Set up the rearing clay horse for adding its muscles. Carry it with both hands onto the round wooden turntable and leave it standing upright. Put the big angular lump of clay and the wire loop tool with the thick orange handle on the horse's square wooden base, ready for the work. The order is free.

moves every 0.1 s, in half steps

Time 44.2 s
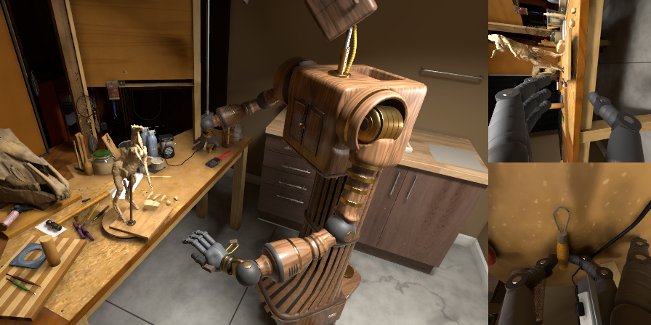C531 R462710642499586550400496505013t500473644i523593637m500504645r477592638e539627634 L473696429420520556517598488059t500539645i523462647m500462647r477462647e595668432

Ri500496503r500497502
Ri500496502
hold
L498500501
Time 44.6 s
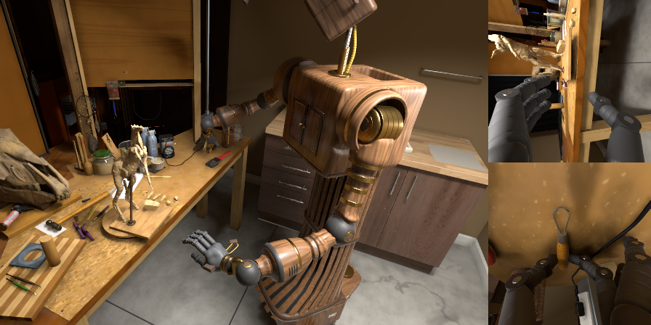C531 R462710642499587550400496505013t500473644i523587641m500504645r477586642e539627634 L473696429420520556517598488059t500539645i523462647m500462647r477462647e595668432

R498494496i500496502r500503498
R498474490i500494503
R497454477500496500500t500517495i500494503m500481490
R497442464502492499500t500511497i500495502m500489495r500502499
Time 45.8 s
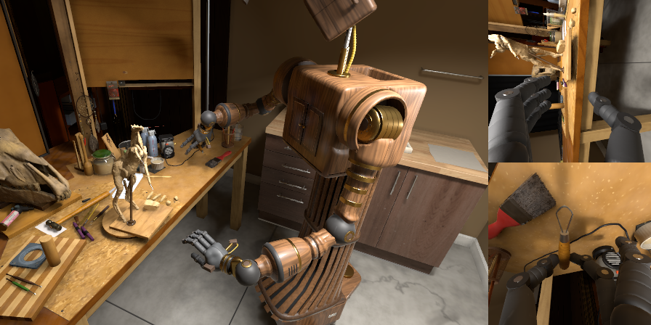C531 R452687601473587540417500444014t500475644i523577645m500506646r477588641e537633629 L473696429420521556517598488059t500539645i523462647m500462647r477462647e595667432

R484480398495448498500
R484482398495450498500
R486484397495450498500
R488486396493448499500t500508498m500490495 L503498501
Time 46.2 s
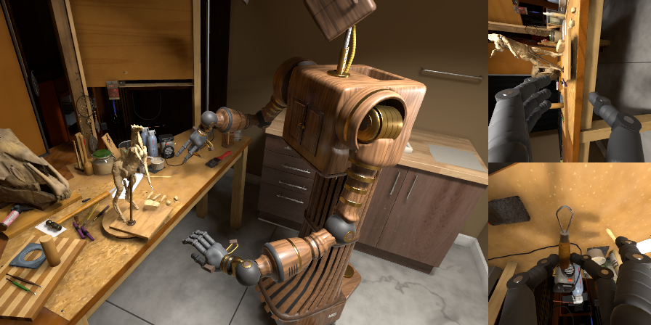C531 R448683575461590522449498414014t500475644i523577645m500507646r477588641e537647616 L473696429420521556517598488059t500539645i523462647m500462647r477462647e596668432

R487486394493448499500
R487488394493450499500t500510497m500487493
R485490395494450501500t500512496m500484492
R484490393494448502500t500514496m500481491
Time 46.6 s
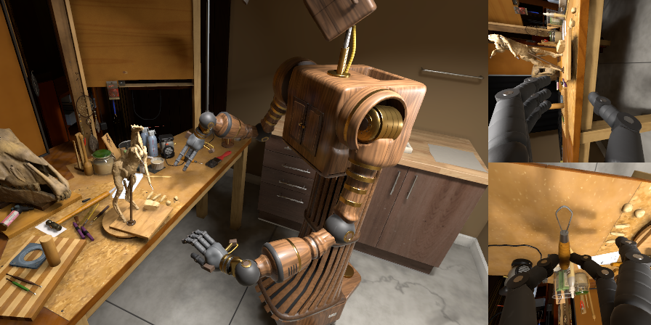C531 R445681552457590501485494401014t500475644i523577645m500506646r477588641e537658598 L472696429420521556517598488059t500539645i523462647m500462647r477462647e595667432

R488490392496448502500t500512496m500484492
R488490392496448502500t500509497m500487494
R486492393494448502500t500508498m500488495
R486494393495448504500t500510497m500485493
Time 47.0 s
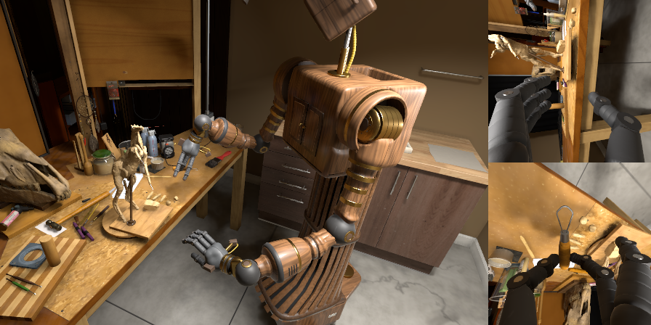C531 R442679528459589482524491403014t500475644i523577645m500507647r477588641e534664577 L473696429420521556517598488059t500539645i523462647m500462647r477462647e595668432

R486496393497448503500t500507498m500490495
R487498394497450503500
R486500397498450505500t500508497m500488494
R485504400500448504500
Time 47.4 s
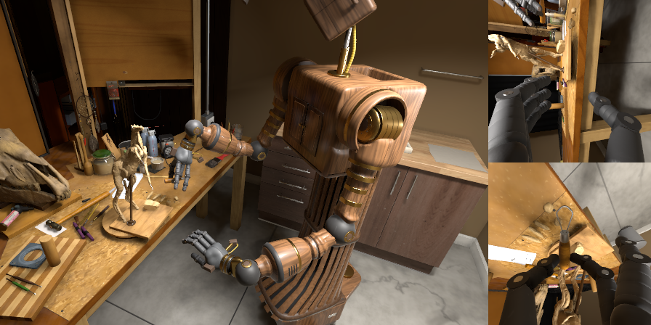C531 R439679504466588466559492419014t500475644i523577645m500507646r477588641e530665557 L473696429420521556517598488059t500539645i523462647m500462647r477462647e595668432

R484510402500448504500m500488495
R481516406501448506500t500510497m500486493
R480522413501452506500t500512496m500483491
R479526422498458505500t500514496m500480490
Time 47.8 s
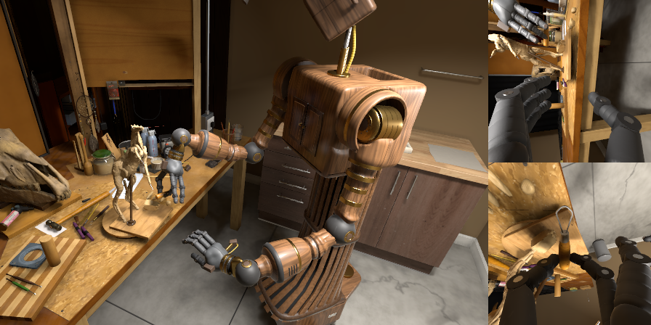C531 R435683484478587456585495447014t500475644i523577645m500506646r477588641e523660542 L473696429420521556517598488059t500539645i523462647m500462647r477462647e595668432

R483526440497466503500t500516494m500478488
R489522459499474503500t500518493m500476486
R492514477499484503500
R497506488t500515495m500478489
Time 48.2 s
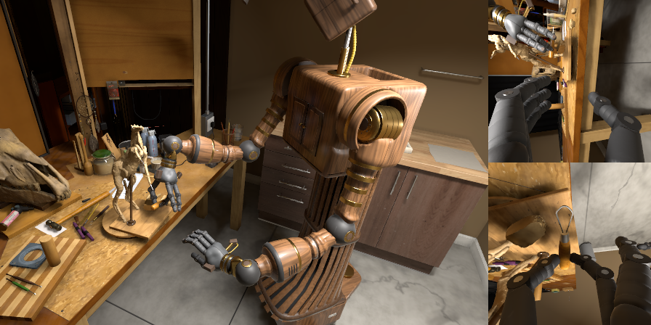C531 R432688476484586452592496462013t500476644i523577645m500506646r477588641e518656537 L473696429420521556517598488059t500539645i523462647m500462647r477462647e595668432

Rt500513496m500481491
Rt500508498i500499500m500489495
Rt500507498m500489495
hold
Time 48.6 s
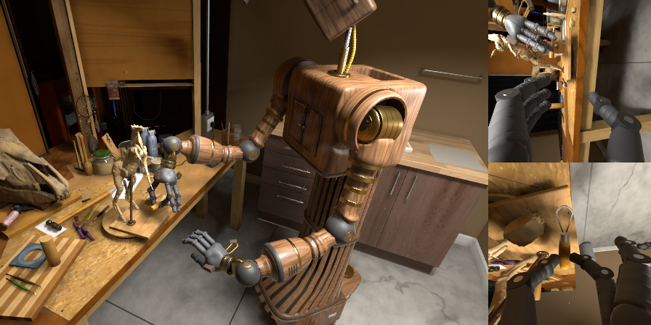C531 R432688475484586452592496462014t500475644i523576646m500507647r477588641e518655537 L473696429420521556517598488059t500539645i523462647m500462647r477462647e595667432

Ri500501500
R500500504
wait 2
R501498502
hold
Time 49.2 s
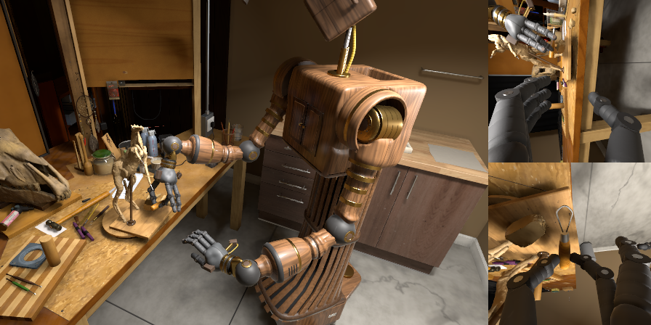C531 R432688476484586452592496461014t500475644i523577646m500507647r477588641e518656537 L473696429420521556517598488059t500539645i523462647m500462647r477462647e595668432

R500500500
R495512493500496500500
R489524485500490500500
R488532481500488500500
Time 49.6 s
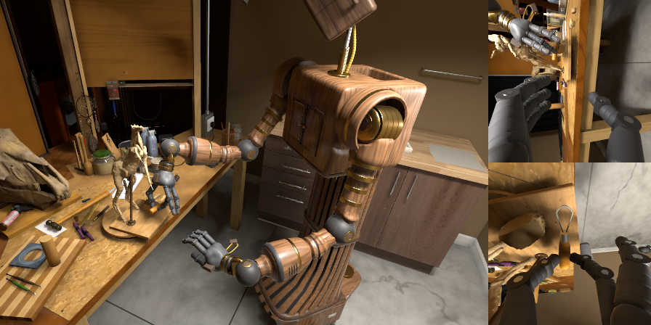C531 R431691474486586452593496465014t500475644i523577646m500507647r477588641e517654536 L473696429420521556517598488059t500539645i523462647m500462647r477462647e595668432

R487534480500488500500
R490530482500490500500t500509498m500488495
R494524485500494500500t500511497m500485493
R497518488t500509497m500487494
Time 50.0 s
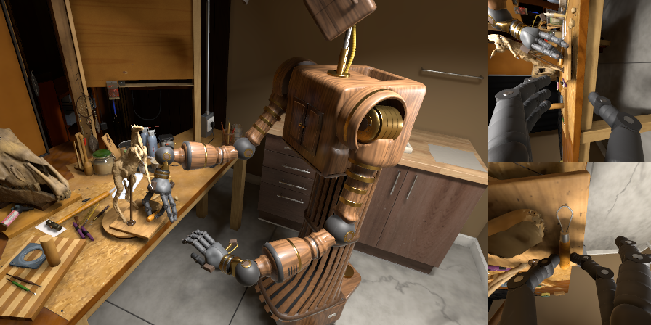C531 R428698470490586451596495472014t500476644i523577646m500507647r477588641e513651534 L472696429420521556517598488059t500539645i523462647m500462647r477462647e595668432

R499514494t500508498m500489495
R501506497
hold
R502498499 L500500500
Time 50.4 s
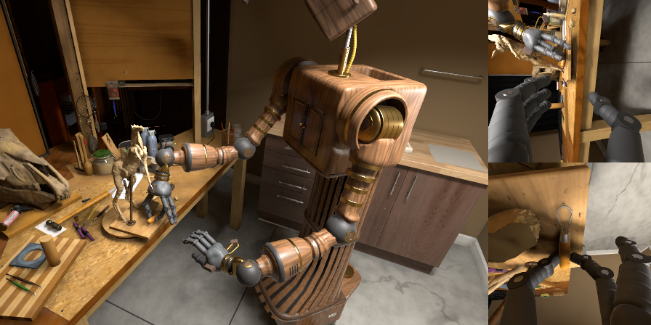C531 R429699469489586451596496472014t500476644i523577646m500507647r477588641e513651534 L473696429420521556517598488059t500539645i523462647m500462647r477462647e596668432

R498500501 L496500502
Rt500506498m500492496
Rt500502499m500497499
Rt500499500m500501500
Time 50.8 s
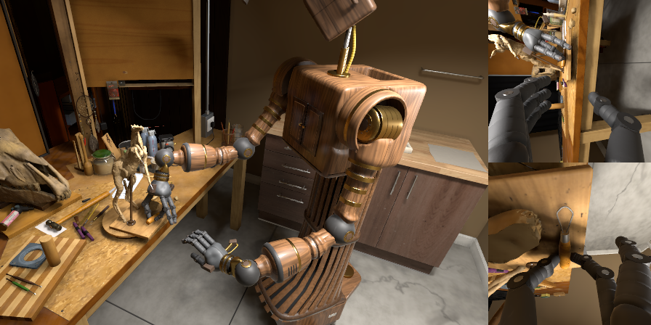C531 R428699469489586451596495471015t500475644i523577646m500508647r477588641e512651534 L472696429420521557517598488059t500539645i523462647m500462647r477462647e595667432

Rt500498500m500502500
Rt500497500m500503500
Rt500495500m500504500
R502500499t500488501i500512493m500519500r500507495
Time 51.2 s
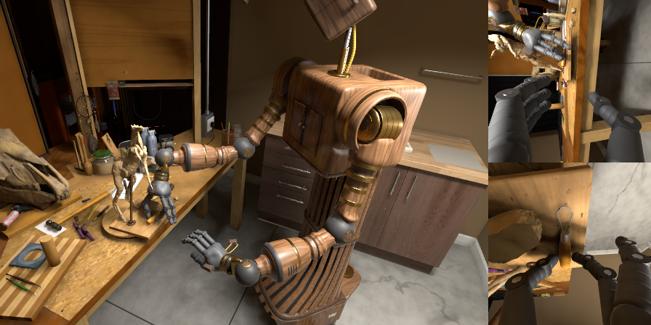C531 R428699469489586451596495471023t500471644i523578645m500512647r477588641e512651534 L472696429420521557517598488059t500539645i523462647m500462647r477462647e595667432

Ri500519489m500519500r500510493
Rt500494500i500520488r500509493
Rt500500499i500514490r500508493
R501496502t500504500i500508494r500507494
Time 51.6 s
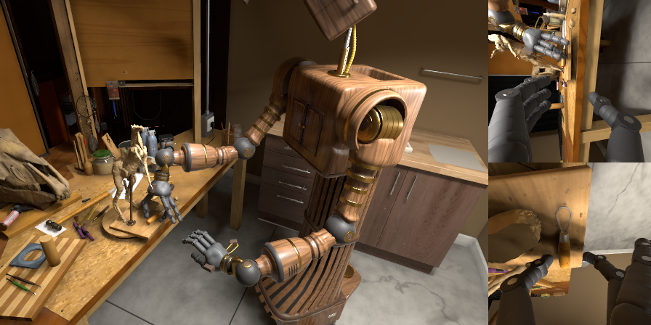C531 R428699469489586451596496472047t500464645i523598633m500529647r477596635e513651534 L473696429420521556517598488059t500539645i523462647m500462647r477462647e595668432

R501484513t500504500r500507494
R502470525r500506494
R505458537i500501499r500503497
R514450546i500501499r500502498
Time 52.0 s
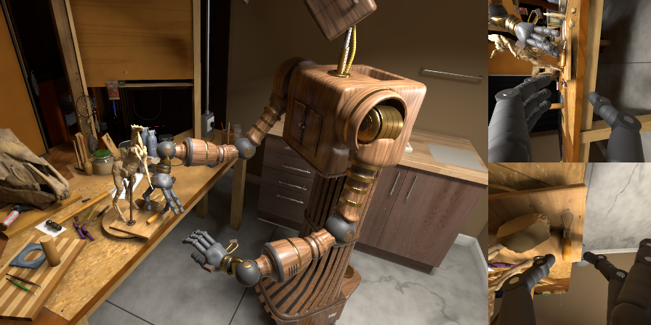C531 R429694474489586451596496471045t500468645i523602630m500530647r477600631e513653537 L473696429420521556517598488059t500539645i523462647m500462647r477462647e595668432

R536450554
R558456558
R575460561r500504496
R582464563
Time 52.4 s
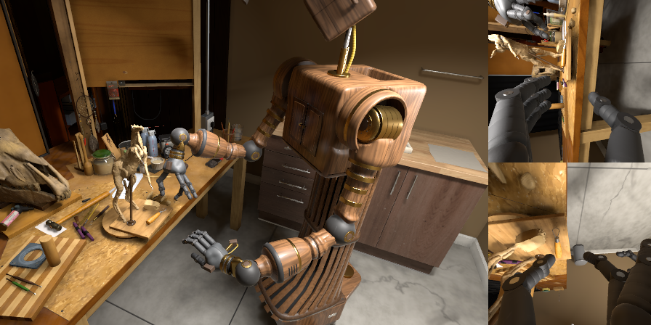C531 R442682488489586451596496471044t500468645i523602629m500530647r477600631e522660546 L473696429420521557517598488059t500539645i523462647m500462647r477462647e595668432

R584466562
R583466560
R577470556
R570474550
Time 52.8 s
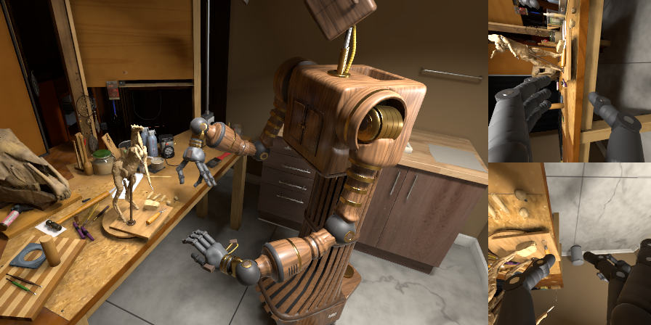C531 R458676499489586451596496471044t500468645i523602629m500530647r477600631e533666560 L473696429420521557517598488059t500539645i523462647m500462647r477462647e595668432

R553480538
R535486524
R516494513
hold
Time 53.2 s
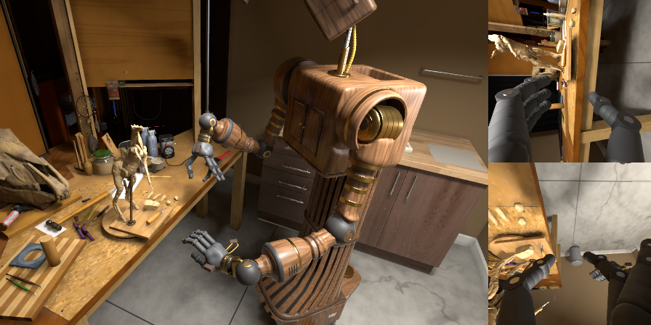C531 R466673506489586451596496471044t500468645i523602629m500530647r477600631e538667568 L473696429420521556517598488059t500539645i523462647m500462647r477462647e595668432

hold
hold
R503498501 L503498501
hold
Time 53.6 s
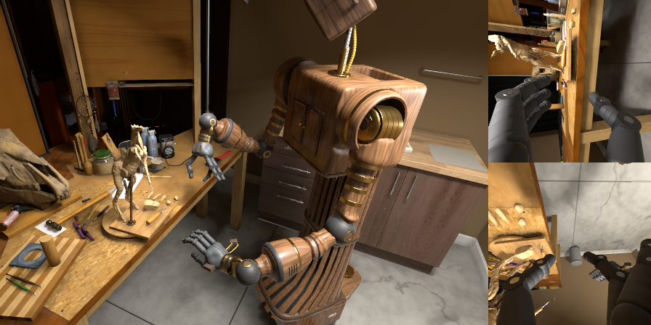C531 R466673506489586451596496471044t500468645i523602629m500530647r477600631e538667569 L473696429420521557517598488059t500539645i523462647m500462647r477462647e595668432

R500500496 L499500498
R499500492
hold
R499498498
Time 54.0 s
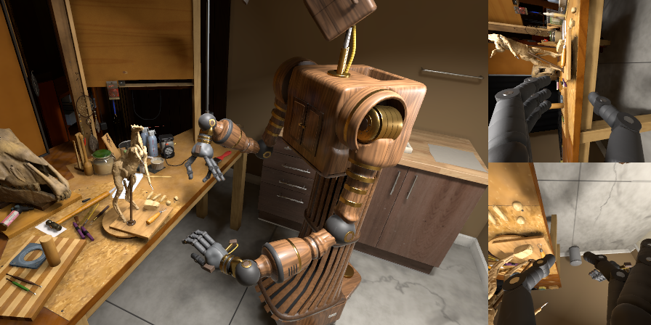C531 R466673505490586451596495472044t500468645i523602629m500530647r477600631e538667567 L473696429420521556517598488059t500539645i523462647m500462647r477462647e595668432

R501498502
hold
hold
hold
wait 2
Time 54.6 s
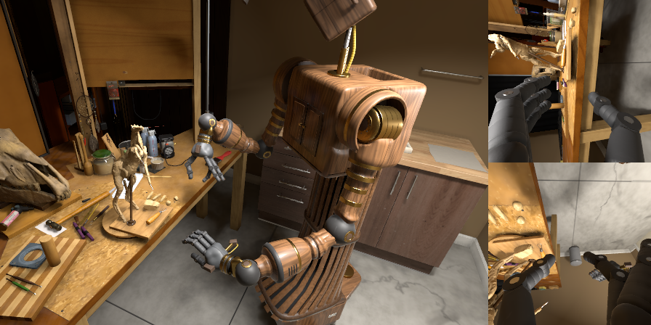C531 R466673505490586451596495472044t500468645i523602629m500530647r477600631e537667567 L473696429420521556517598488059t500539645i523462647m500462647r477462647e595668432

hold
L500500500
hold
hold
hold
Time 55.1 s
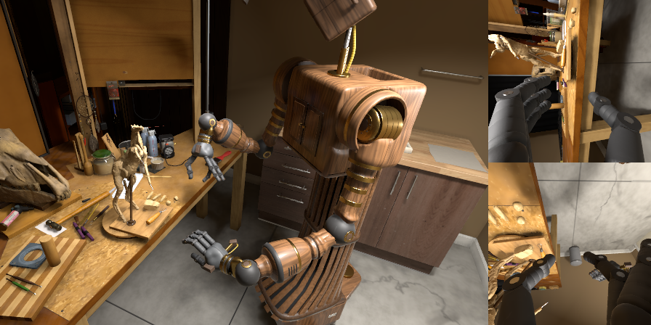C531 R466673505489586451596495471044t500468645i523602629m500530647r477600631e538667567 L473696429420521556517598488059t500539645i523462647m500462647r477462647e595667432

hold
hold
hold
hold
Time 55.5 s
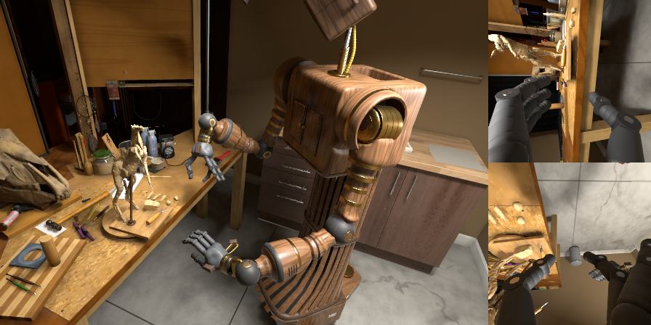C531 R466673505489586451596495471044t500468645i523602629m500530647r477600631e538667567 L473696429420521556517598488059t500539645i523462647m500462647r477462647e595667432

done
